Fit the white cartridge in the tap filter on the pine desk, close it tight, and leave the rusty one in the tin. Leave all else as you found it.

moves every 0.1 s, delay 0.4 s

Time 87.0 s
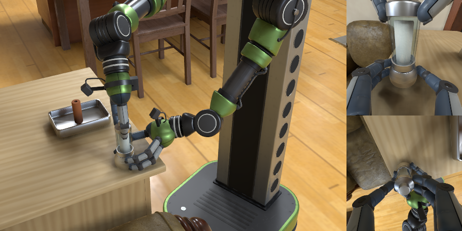C535 R467658470501600500485500599039t500471645i512527646m488526647e492597569 L467683470421523444443507582047t500532645i512470646m488465645e565598513

Rt500499500m500502500
R500499501500496500500i500502500m500502500
R500500501500477500500
R501500502501454500500
R501499501500437500500
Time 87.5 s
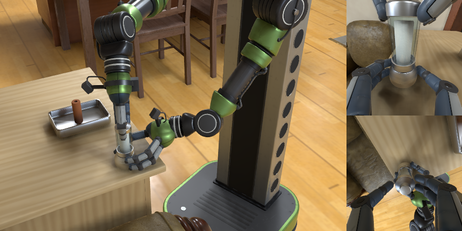C535 R467658469500600500489500599044t500469645i512530646m488530647e493597569 L467683470421523444443507582047t500532645i512470646m488465645e565598513

R501498500499428500500
R502498500499425499500
R502498500499423499500
R502498500500423498500
R502498501500423499500t500504500i500496500m500496500
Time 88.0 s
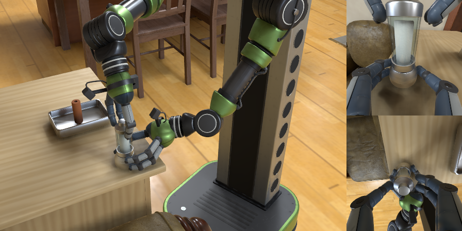C535 R467659470499600501437499578046t500468645i512531646m488531647e489594563 L467683470421523444443507582047t500532645i512470646m488465645e565598513

R502498501501423499500m500495500
R502498502501427499500t500504500i500496500m500495500
R502497502502447499500t500504500i500496500m500495500
R502497502502473499500t500499500i500499500m500499500
R501498501501510499500t500503500i500499500m500498500
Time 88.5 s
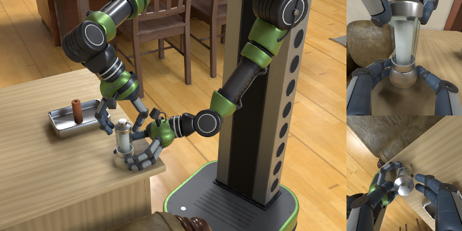C535 R467659470499600499401499485041t500470645i512529646m488529647e482584547 L467683470421523444443507582047t500532645i512470646m488465645e565598513

R501499501500541500500t500505499i500497500m500496499
R500499501500562500500m500496499
R501499501500571500500t500503499i500499500m500498499
R501499501500575499500t500503499i500499499m500498499
R501499500499576499500t500504499i500498499m500497499
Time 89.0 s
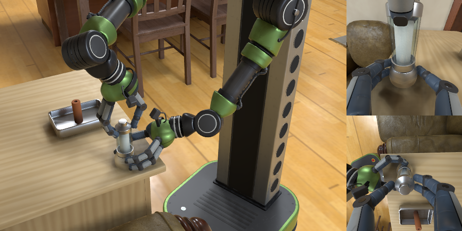C535 R468658470500600500409500459036t500473645i512526646m488526647e481580541 L467683470421523444443507582047t500532645i512470646m488465645e565598513

R501499500499577499500t500505499i500497499m500496499
R501499500499577499500m500497499
R501499501499577499500t500501500i500499500m500499500
R500499500498573499500t500499500i500501500m500501500
R500498500497553500500t500498500i500503500m500503500
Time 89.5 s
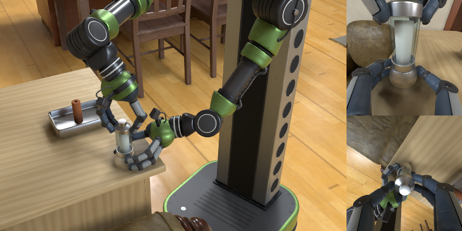C535 R467659469499600501416499554035t500473645i512525646m488525646e486592558 L467682470421523444443507582047t500532645i512470646m488465645e565598513

R501498499497527500500t500497500i500504500m500504500
R502499500499490500500t500497500i500504500m500504500
R502499501500459501500i500503500m500504500
R501500501500438501500t500498500i500502500
R501499501499428500500
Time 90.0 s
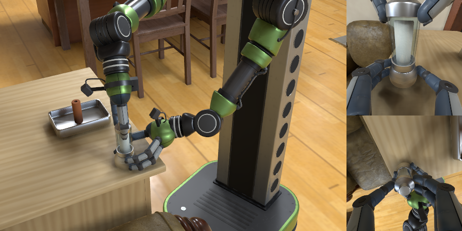C535 R467659470501600500485500599039t500471645i512528646m488527646e492597569 L467683470421523444443507582047t500532645i512470646m488465645e565598513

R502499500499424499500i500501500
R502498500499423498500
R502498500500423498500t500499500
R502498501500423498500t500503500i500497500m500496500
R502498502501423499500t500504500i500496500
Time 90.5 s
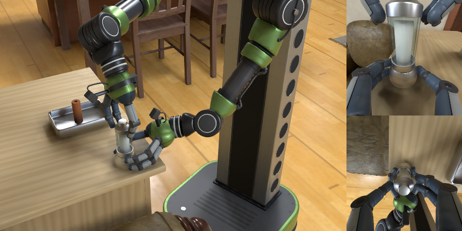C535 R467659470498600501423498563045t500468645i512530646m488531646e487593561 L467683470421523444443507582047t500532645i512470646m488465645e565598513

R502497503501427499500m500495500
R502497503501446499500t500504500i500496500m500496500
R502497503501473499500t500499500i500496500m500496500
R502498502501510499500t500502500i500499500m500499500
R501499501501541500500t500505498i500498499m500497499
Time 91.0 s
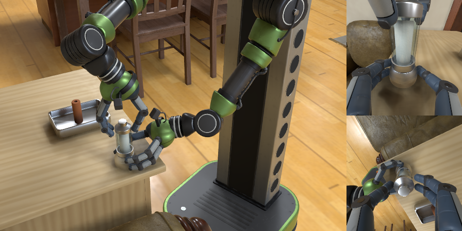C535 R467659470499600499406499465040t500471645i512528646m488528646e481582543 L467683470421523444443507582047t500532645i512470646m488465645e565598513

R501499501501562500500t500509498i500495499m500495499
R501499501500572499500i500495499
R501499500500575499500t500508499i500494499m500493499
R501499500499576499500t500508498i500493498
R501499500499577499500i500493499m500493498
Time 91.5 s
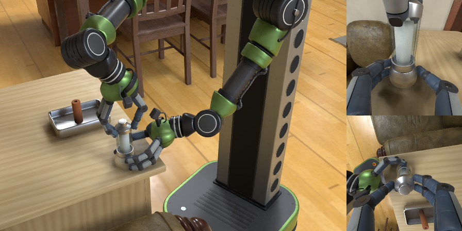C535 R468659470499600500403499475035t500473644i512525646m488525646e482583544 L467683470421523444443507582047t500532645i512470646m488465645e565598513

R501499500499577499500t500507499i500495499m500495499
R500499501499577499500t500502500i500499500m500498500
R500499500498572499500t500499500i500501500m500501500
R500498499497553500500t500498500i500503500m500502500
R501499499497527500500t500497500i500504500m500504500
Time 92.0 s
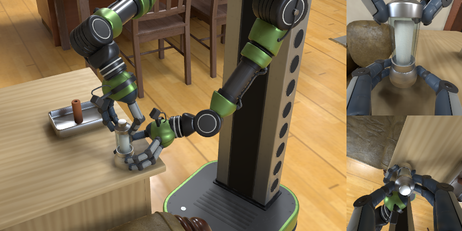C535 R467659470499600502429498570034t500474645i512525646m488524646e488593561 L467683470421523444444507582047t500532645i512470646m488465645e565598513

R501499500499494500500t500497500i500505500m500504500
R502499501500467501500i500503500
R502499501500449501500i500502500m500503500
R502499501499441500500t500499500i500501500
R502499500499438499500t500499500i500501500
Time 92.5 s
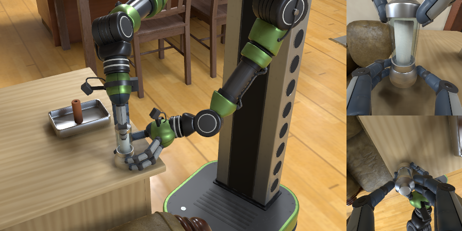C535 R467659469501600500483500599041t500470645i512528646m488528647e492597569 L467683470421523444443507582047t500532645i512470646m488465645e565598513

R501498500499437499500t500504500i500496500m500495500
R501498500500436499500
R502498501500439499500t500504500m500495500
R502498501500456499500t500504500i500496500m500496500
R502498501500475499500t500502500i500499500m500498500
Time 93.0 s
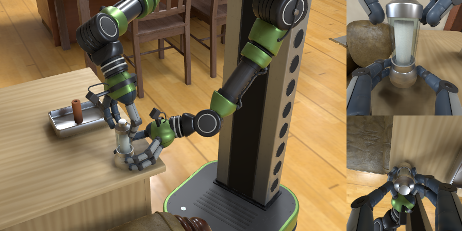C535 R467659470499600500420499560044t500469645i512530646m488530647e487593560 L467683470421523444443507582047t500532645i512470646m488465645e565598513

R501499501500489499500t500505499i500497500m500496499
Rt500507498i500495499m500494498
Ri500494499
Rt500508498i500492498m500492498
R501499501500504500500
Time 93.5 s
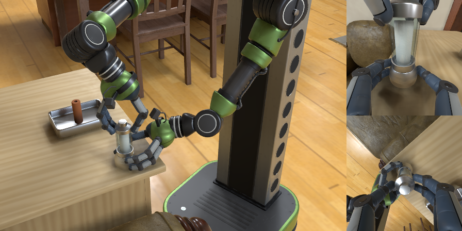C535 R468659470500600500400500509036t500473645i512527646m488526647e483587551 L467683470421523443443507582047t500532645i512470646m488465645e565598513

R500499500500520500500t500508498
R500499500500540500500
R500499500500555500500t500509498
R501499500500563500500
R501499500500566500500
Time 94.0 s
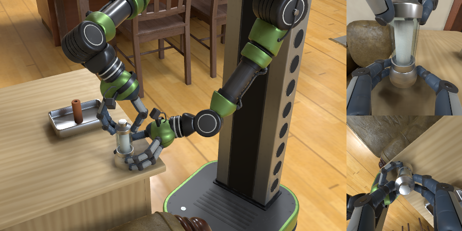C535 R468659470500600500401500513034t500474645i512525646m488525646e483587551 L467683470421523443443507582047t500532645i512470646m488465645e565598513

R501499500499563500500
R501498499498546499500
R501498500498527500500
hold
hold
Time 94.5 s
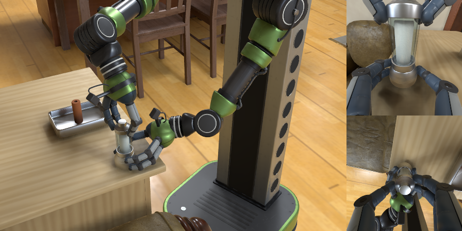C535 R468659469500600501441499581034t500474645i512525646m488525646e489594563 L467683470421523444443507582047t500532645i512470646m488465645e565598513

R500499500
hold
hold
Rt500506499i500494499m500494499
Rt500502500i500498500m500498500
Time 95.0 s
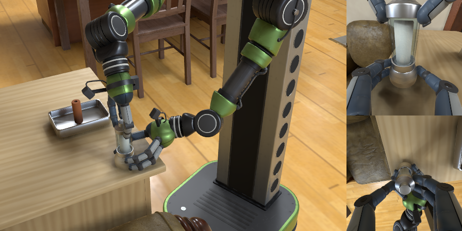C535 R468659469500600500461500592034t500474645i512525646m488525647e491596567 L467683470421523444444507582047t500532645i512470646m488465645e565598513

Rt500499500i500501500m500501500
Rt500498500i500502500m500502500
Rt500497500i500503500m500503500
Rt500496500i500504500m500504500
R501499501t500496500m500505500
Rt500497500m500503500
Rt500498500
hold
